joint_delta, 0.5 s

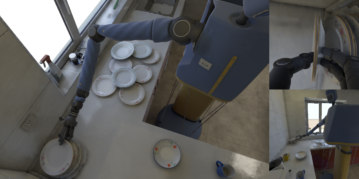R joints 49 73 -88 86 25 3 -100, 891 -617 148, 94 26 -23, -23 -6 -97, 7, tips 0 -5 174, 15 24 178, -15 25 178. Torso joints 856. Base. Camera 832 -53 1253, -42 -30 -86, -55 84 -2

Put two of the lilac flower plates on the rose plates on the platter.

R591515503529222449516493t500522486i500480494m500480494 B500500500
